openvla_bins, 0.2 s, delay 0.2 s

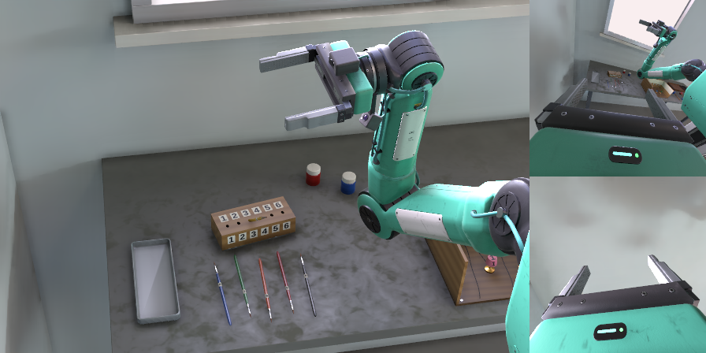R 22 -120 1266, -95 23 -19, 30 74 -60, 110. L -99 314 939, 3 -53 85, 99 -10 -9, 110. Camera 1260, 1 -77 -64

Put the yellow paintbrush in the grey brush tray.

128 125 125 128 128 128 255 128 125 126 128 128 128 255
